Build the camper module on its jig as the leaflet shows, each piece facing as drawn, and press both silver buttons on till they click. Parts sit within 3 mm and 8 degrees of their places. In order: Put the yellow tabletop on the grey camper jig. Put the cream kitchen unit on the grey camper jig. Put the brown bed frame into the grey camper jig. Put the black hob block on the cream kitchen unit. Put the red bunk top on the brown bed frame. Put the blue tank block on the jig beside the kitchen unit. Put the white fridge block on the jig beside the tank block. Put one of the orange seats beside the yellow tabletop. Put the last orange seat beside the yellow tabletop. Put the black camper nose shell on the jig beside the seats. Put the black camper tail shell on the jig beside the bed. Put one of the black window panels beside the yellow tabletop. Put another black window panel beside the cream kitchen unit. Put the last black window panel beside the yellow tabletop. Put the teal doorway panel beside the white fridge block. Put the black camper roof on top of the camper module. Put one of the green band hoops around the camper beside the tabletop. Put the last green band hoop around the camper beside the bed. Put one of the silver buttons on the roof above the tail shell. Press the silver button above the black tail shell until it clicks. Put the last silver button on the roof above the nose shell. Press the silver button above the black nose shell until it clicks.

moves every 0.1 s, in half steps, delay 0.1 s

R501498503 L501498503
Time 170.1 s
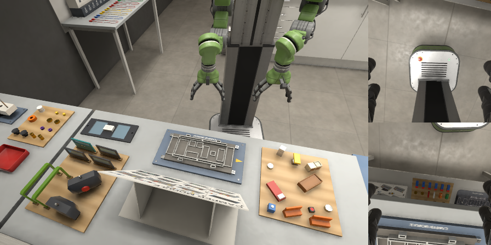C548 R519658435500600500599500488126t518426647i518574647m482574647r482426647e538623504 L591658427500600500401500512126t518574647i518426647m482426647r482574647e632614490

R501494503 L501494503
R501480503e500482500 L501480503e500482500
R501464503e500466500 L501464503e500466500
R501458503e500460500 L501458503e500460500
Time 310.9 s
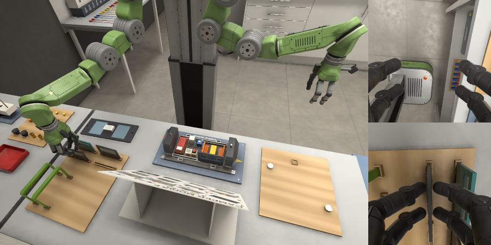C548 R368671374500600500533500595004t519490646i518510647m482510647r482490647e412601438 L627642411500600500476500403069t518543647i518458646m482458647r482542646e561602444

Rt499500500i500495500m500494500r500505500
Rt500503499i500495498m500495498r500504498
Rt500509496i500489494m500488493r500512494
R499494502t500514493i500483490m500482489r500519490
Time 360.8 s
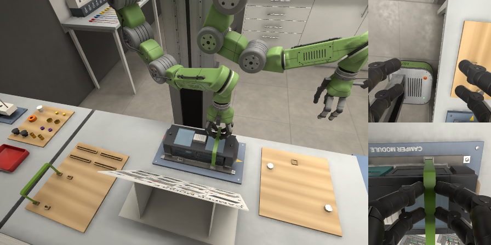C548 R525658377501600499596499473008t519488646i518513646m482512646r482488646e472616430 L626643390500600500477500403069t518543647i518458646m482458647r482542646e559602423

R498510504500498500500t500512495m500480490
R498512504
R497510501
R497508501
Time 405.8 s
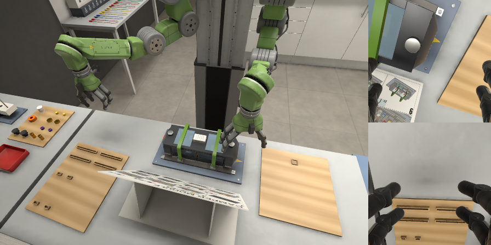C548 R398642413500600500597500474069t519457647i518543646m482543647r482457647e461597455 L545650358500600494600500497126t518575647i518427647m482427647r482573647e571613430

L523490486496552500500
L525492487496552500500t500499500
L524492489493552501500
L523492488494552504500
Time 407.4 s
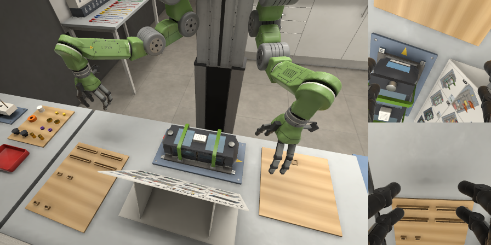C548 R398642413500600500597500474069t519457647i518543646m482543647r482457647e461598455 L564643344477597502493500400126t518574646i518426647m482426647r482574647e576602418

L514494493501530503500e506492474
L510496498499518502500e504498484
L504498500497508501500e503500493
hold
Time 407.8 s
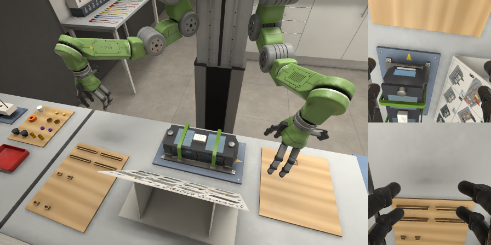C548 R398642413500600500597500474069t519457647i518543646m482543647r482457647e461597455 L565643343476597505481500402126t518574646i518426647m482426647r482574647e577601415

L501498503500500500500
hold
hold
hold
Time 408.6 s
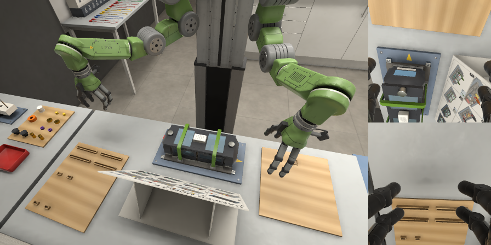C548 R398642413500600500597500474069t519457647i518543646m482543647r482457647e461597455 L565642343476597505481500402126t518574646i518426647m482426647r482574647e577600415

hold
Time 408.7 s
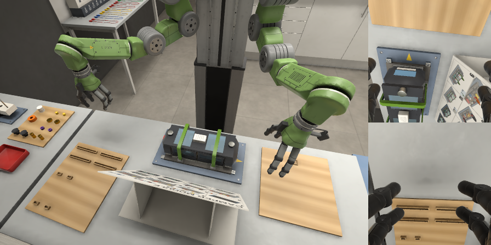C548 R398642413500600500597500474069t519457647i518543646m482543647r482457647e461597455 L565642343476597505481500402126t518574646i518426647m482426647r482574647e577600415

hold
hold
hold
hold
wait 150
done
